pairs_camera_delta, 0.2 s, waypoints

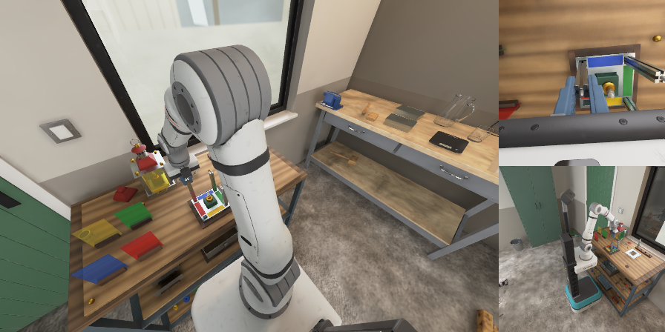R -256 62 688, -9 63 77, 80 -42 43, 15. Base. Camera 707, 0 -72 -70

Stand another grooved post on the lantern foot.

position x=+0 y=+12 z=+12 rotation rx=-0.2 ry=-0.2 rz=+0.2 grip=-15 | base forward=+0 left=+0 turn_left=+0.0
